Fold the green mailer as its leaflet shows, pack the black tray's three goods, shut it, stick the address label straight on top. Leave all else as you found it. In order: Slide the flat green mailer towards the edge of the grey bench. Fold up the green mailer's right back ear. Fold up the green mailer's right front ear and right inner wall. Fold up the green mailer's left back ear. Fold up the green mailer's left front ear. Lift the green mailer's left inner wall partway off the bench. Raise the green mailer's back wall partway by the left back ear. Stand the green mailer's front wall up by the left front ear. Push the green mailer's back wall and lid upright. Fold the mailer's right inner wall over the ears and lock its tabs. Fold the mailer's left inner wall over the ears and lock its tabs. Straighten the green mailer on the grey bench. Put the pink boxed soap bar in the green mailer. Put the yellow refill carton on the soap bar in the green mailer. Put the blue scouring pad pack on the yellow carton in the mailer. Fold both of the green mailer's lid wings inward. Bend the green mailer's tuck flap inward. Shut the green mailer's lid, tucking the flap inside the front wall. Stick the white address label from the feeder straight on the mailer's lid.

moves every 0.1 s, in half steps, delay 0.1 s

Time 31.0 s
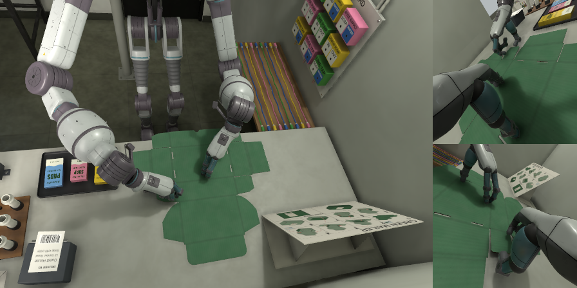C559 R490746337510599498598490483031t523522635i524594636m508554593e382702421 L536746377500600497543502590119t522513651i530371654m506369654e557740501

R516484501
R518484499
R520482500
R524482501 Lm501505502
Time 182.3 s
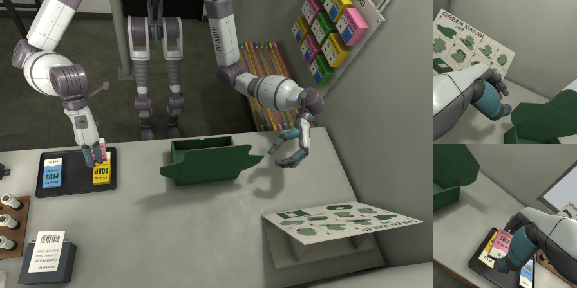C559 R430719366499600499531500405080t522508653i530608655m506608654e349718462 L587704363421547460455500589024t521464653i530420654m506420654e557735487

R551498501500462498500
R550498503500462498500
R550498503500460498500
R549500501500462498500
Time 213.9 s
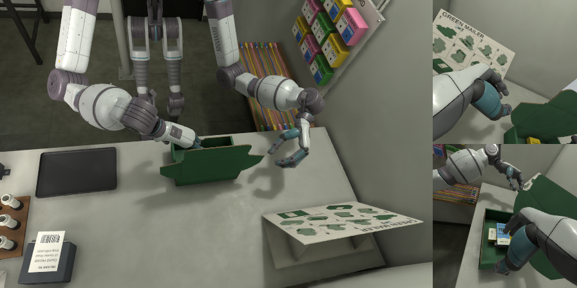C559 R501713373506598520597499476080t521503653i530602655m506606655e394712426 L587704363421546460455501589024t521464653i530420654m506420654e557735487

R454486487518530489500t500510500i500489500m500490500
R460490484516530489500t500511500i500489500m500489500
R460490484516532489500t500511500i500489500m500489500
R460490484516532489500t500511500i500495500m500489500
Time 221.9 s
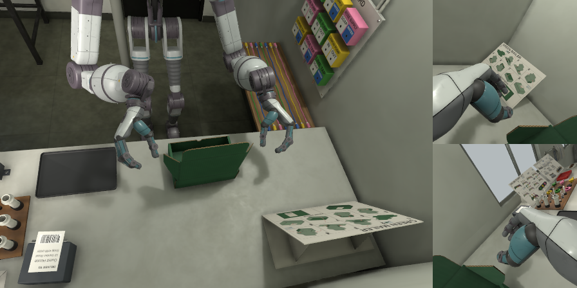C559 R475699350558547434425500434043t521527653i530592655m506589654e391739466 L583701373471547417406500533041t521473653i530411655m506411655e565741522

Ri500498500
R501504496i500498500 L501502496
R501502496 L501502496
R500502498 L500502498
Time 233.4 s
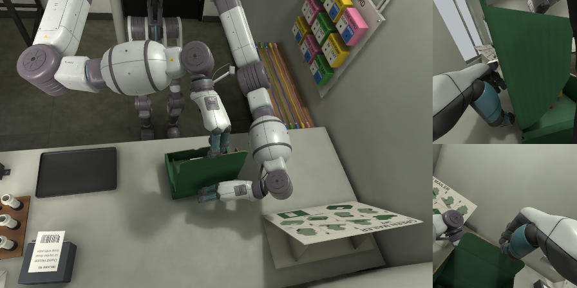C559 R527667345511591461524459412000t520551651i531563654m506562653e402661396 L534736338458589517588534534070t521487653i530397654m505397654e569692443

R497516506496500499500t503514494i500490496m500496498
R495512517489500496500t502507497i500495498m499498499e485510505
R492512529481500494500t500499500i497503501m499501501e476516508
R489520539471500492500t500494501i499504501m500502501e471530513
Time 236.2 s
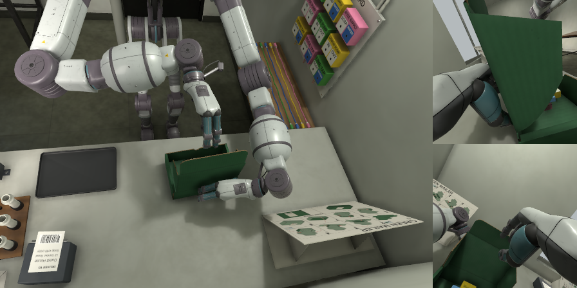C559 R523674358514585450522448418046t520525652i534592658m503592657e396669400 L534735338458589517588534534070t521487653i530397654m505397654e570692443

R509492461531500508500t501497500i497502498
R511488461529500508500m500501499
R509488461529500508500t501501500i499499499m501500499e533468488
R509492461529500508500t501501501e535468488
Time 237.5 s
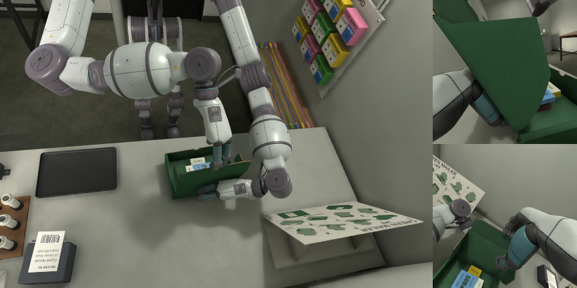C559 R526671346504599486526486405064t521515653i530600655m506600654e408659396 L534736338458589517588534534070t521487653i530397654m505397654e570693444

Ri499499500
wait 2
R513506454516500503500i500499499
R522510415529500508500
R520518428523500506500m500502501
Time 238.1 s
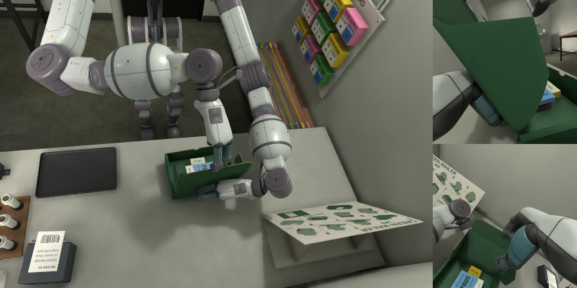C559 R527671343503599490526489404064t521515653i529600655m506599654e411658395 L534735339458589517588534534070t521487653i530397654m505397654e570693443

R507522473t500499500i500502500m499505500
R492522519t500496500i500504501m499508501e485512501
R483526548i500503501m499507500e471522503
R480536561m500503500e468530506
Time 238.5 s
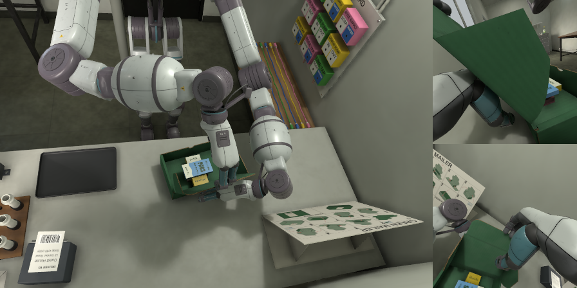C559 R530674336500600499526499404070t521514653i530607654m506604655e417656395 L534736338458589517588534534070t521487653i530397654m505397654e570692443

R480554563i500491501m500499500e468538510
R481582568i499482502e469550514
R480608574i500469503m500498500e472560517
R481616566e476562518
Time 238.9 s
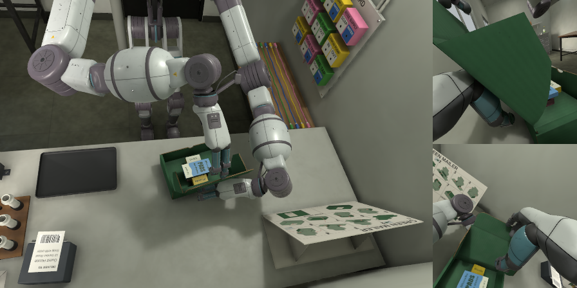C559 R526678349503600494526493404083t521512653i530624653m505606655e408662397 L534736339458589517588534534070t521487653i530397654m505397654e570692443

R484574550506500503500t500501500i500501500m500498500e479542516
R487572548492500499500t500503500i500505500m500497500e472544521
R488566541479500494500t500504500i500501500m500496500
R492546529471500492500t500504500i500495500m500495500
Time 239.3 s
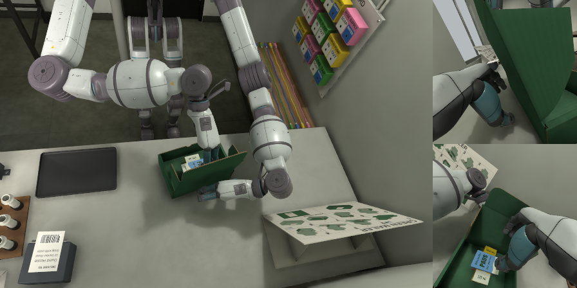C559 R522700361501600495526495404071t521512653i530603655m505603655e402675401 L534736338458589517588534534070t521487653i530397654m505397654e571693444

R494532519471500492500t500504500
R497524516473500493500t501508500i500496500m500497499
R497522516473500493500t500501500i500499500e479522514
R497522514475500493500t500502500i500497500m500497500
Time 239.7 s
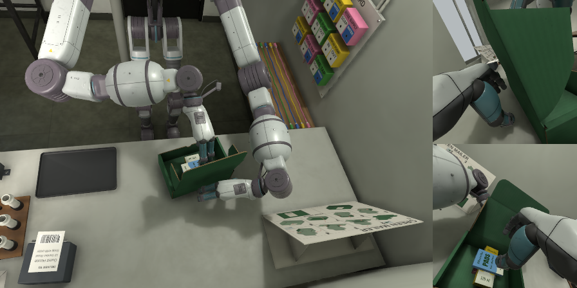C559 R521707365507596473525472407060t521518653i530598655m506598655e395682405 L534736338458589517588534534070t521487653i530397654m505397654e571693444

R498518512479500494500t500504500i500496500m500498500
R498518510481500494500t501515498i500490498m500495499
R499520508479500494500t500501500i500498500m500498500
R498524510477500494500t500501500i500499500
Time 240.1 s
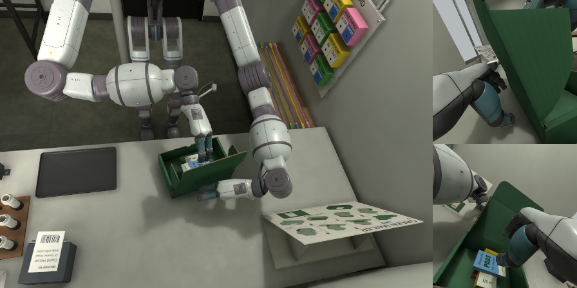C559 R521710367512590457523456413049t522524653i530593654m506595654e392687408 L534735338458589517588534534070t521487653i530397654m505397654e571693444

R495526513475500493500t499494501i500503501e487522516
R496518509e490512508
R499506504494500499500
hold
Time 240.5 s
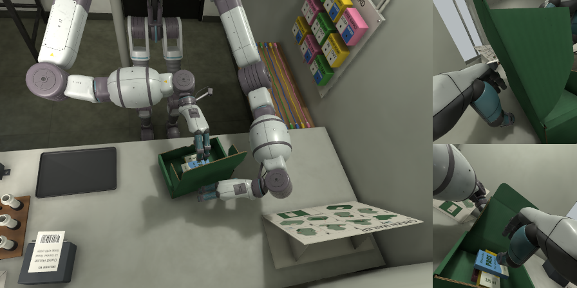C559 R520714368515581444521442421050t521523653i530593655m506594654e390691411 L534736338458589517588534534070t521487653i530397654m505397654e571693444

hold
R496470499506492503500t500503500i500498500m500498500 L501502506500492500500
R494438497511486504500t500506500i500495500m500495500e477454481 L500502512500484500500
R494422497511486504500i500495500e476442477 L499502516500480500500
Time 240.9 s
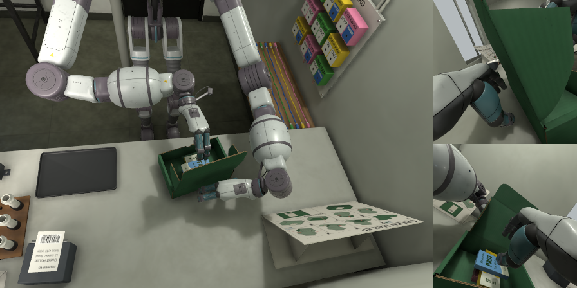C559 R520713368516582445523443421050t521523653i530593655m506594654e389690411 L534736338458589516587534536070t521487653i530397654m505397654e572694445

R494426499513486505500t500505500i500495500m500495500e478444477 L499500514500480500500
R494428497513486505500t500504500i500495500m500495500e482446478 L500504510500488502500
R496426491513488505500t500504500i500495500m500495500e488444477 L501502504500496502500
R499426486515494505500t500504500i500495500m500495500e503444476
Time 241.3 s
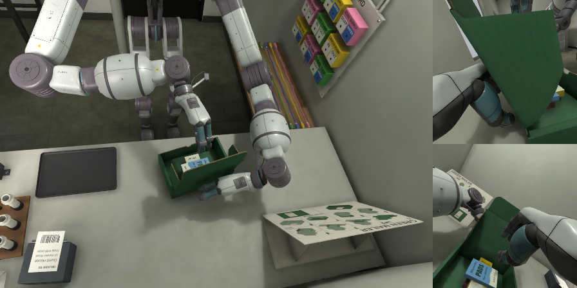C559 R519697368518587455533451419037t521529653i530586655m506587654e385678406 L534736341457590511582534547070t521487653i530397654m505397654e576701454

R503428482517498507500t500504500i500495500m500495500e515446476
R506428481517498507500t500505500i500495500m500495500e523446476
R506426481517500507500t500505500i500494500m500495500e523444476
R506430481517500507500t500505500i500494500m500495500e526446479 L500502500
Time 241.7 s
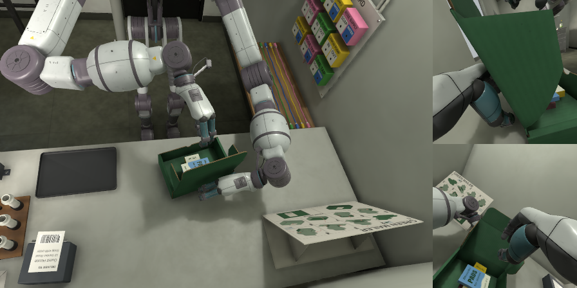C559 R519681365515593466538462416026t522534653i530580655m506581654e387666401 L534736341456589511581534547070t521487653i530397654m505397654e576701454

R506428479515500507500t500505500i500494500m500495500e528446481
R508440469511500504500t500505500i500494500m500495500e527456485
R514456458507500503500t500505500i500494500m500495500e527466489
R520470449t500505500i500494500m500495500e528476491
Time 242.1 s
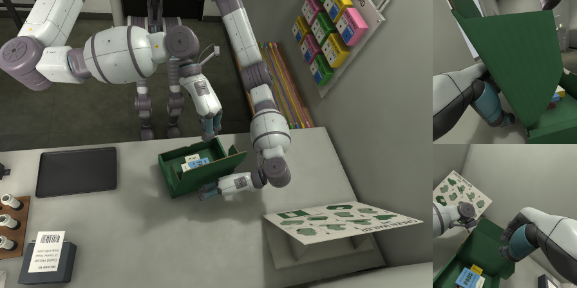C559 R520667361511596476540474412013t522540653i530573655m506575654e392655397 L534736341456589511581534547070t521487653i530397654m505397654e576701454

R521480445t499505500i500494500m500495500e526482493
R518498450t499505500m500495500e521494496
R516502456t500505500m500495500e517498497
R515504462t500505500m500496500
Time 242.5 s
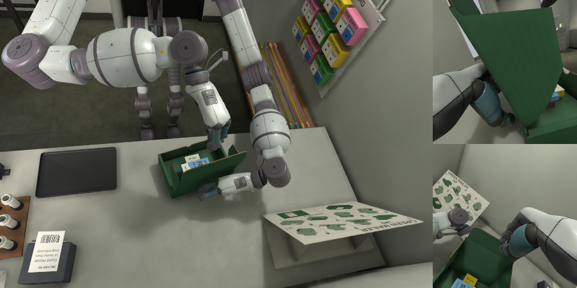C559 R525663350510597478540476412000t521546654i530566655m506568655e398651395 L534736341456589511581534547070t521487653i530397654m505397654e576701454

R515508466t501509497i500494497m500497498
R510504480t502518493i499487495m501494497
Rt502520492i499486494m501494497
R500500500t502516494i499488495m500496498
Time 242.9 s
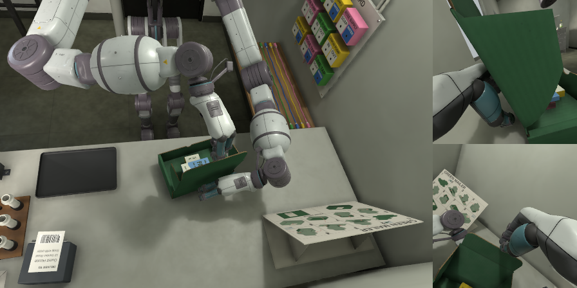C559 R528663343510597478540476412000t521552653i530565655m506563653e401651395 L534736341456589511581534547070t521487653i530397654m505397654e576701454

Rt501508497i500493497m500499500
Rt501500499i501499499m500502501
hold
R501506496502500500500i501499500 L498502502
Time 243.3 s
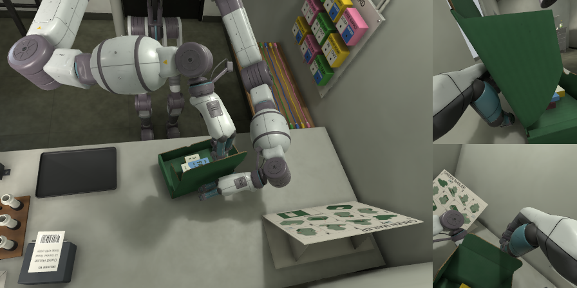C559 R528663343510597477540475412000t521551652i530565654m506562653e401652395 L534736341456589511581534547070t521487653i530397654m505397654e576701454

R503512493504502501500 L497502507
R504518489506502503500i500498500 L494500511
R505518487507500503500 L494500511
R504518491t500502500 L496500509
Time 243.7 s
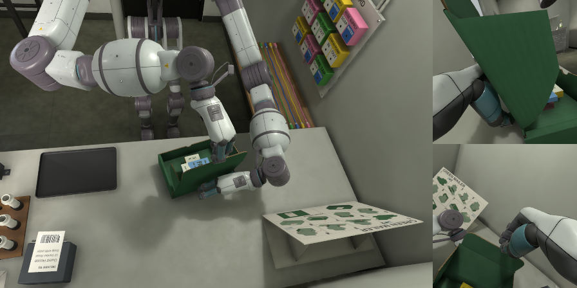C559 R528666341509598480539478411000t521550652i531565655m506564654e403652395 L533736342456589511581534547070t521487653i530397654m505397654e577702456

R503518496502500500500
R500518500
R500518500
R497516506493500497500i499498499
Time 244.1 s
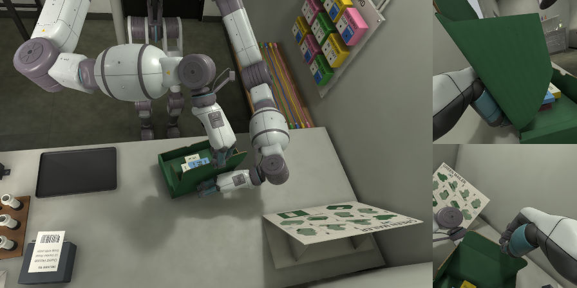C559 R529670340508598482540481410000t521550652i531565655m506564654e404654395 L533736344456589511581534547070t521487653i530397654m505397654e577703457

R492512519481500492500t501505499i499493498m500499500e468518508
R486514530474500489500e455528512
R483518534472500487500i499492498e452538515
R489520526478500490500
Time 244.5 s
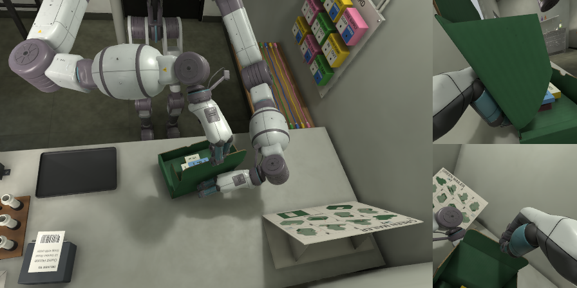C559 R527670343513595470538468414000t520551653i530564655m506564654e398657396 L533736344456589511581534547070t521487653i530397654m505397654e577703457

R496516511
hold
Ri500494498
R500512498 L500502498
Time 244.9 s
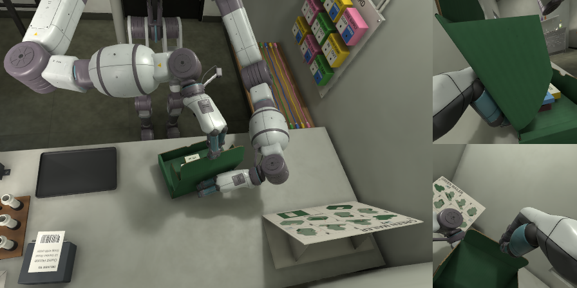C559 R526671346518590460537457418000t520550653i530563655m506564654e393661398 L532736344456589511581534547070t521487653i530397654m505397654e577703457

hold
R498512502500500500500
R493520513491500496500
R489528526481500492500
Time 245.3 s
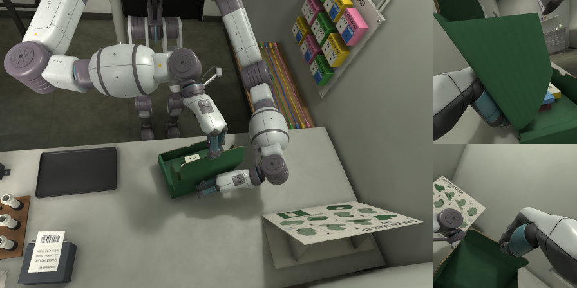C559 R526671347518590460537456418000t520550653i530563655m506564654e393662398 L532736344456589511581534547070t521487653i530397654m505397654e577703457

R486536532474500489500
R486540532468500486500e464558528
R486544530466500483500e463562532
R489548528468500486500e469564535
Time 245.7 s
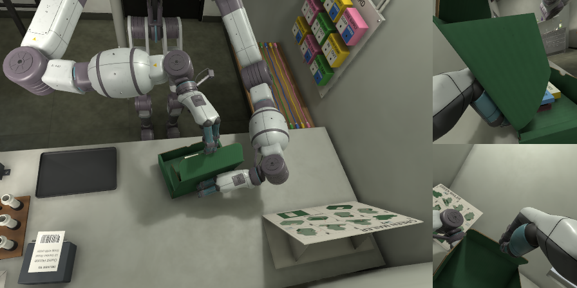C559 R523675352525579444532439428000t520550653i530563655m506564654e386671402 L532736344456589511581534547070t521487653i530397654m505397654e577703457

R489550524474500489500e478558532
R492548519480500490500e482550529
R495552513485500493500e487544526
R497550507487500495500e491538525
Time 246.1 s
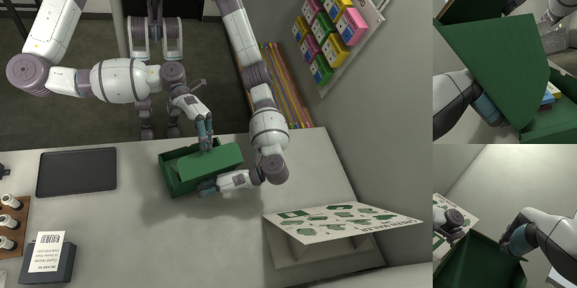C559 R521683357531564429526423442000t520550653i530563655m506564654e381683409 L532736344456589511581534547070t521487653i530397654m505397654e577703457

R500548502493500497500e494530519
R501536496500500500500
R501498492515500505500
R504458491528500511500t502506498
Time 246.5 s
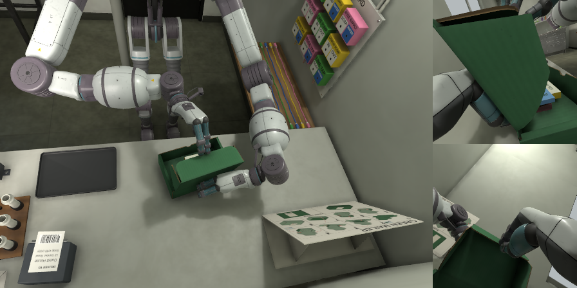C559 R521692358533559426524419446000t520550653i530563655m506564654e380689413 L532736344456589511581534547070t521487653i530397654m505397654e577703457

R507438485534500515500e520428459
R510444480535500517500e527422456
R511452474535500517500e532428461
R511456474534500515500t502506499m500501500e533434466
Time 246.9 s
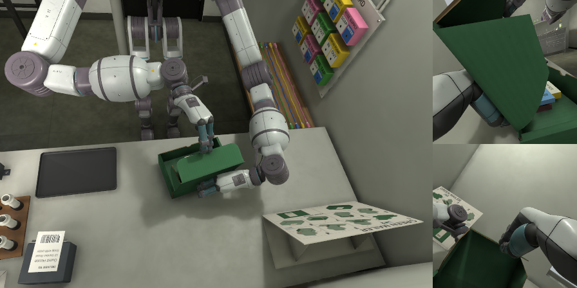C559 R522682355526577441531436430000t520550653i530562655m506563654e384676405 L532736344456589511581534547070t521487653i530397654m505397654e577703457

R505456485534500515500t501496500i500505501m499509501e532436471
R503456494534500515500t501479501i501521502m499522502e531440475
R511466476534500515500t502473501i500534501m500532501e541446477
R522484449532500514500t501472500m500523500e555454478
